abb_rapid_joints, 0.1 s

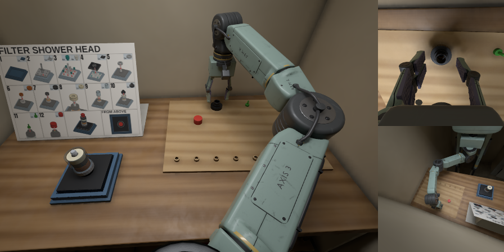R joints 48 102 -81 68 -83 103 -158, 824 -145 64, 0 0 -100, -2 -100 0, 58. Torso joints 589. Base. Head -3 43. Camera 238 -4 464, 72 -4 -69, -5 -100 0
MoveAbsJ [48.4,101.5,-80.7,68.0,-82.6,102.8,-157.6], vmax, fine, tool0;
g_MoveTo 57.7;
Set_torso [589.5];
Set_base [0.0,0.0,0.0];
Set_head [-2.9,43.5];

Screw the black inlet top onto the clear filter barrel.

MoveAbsJ [49.0,100.2,-81.4,69.4,-83.3,101.6,-157.1], vmax, fine, tool0;
Set_base [-0.1,0.0,0.0];
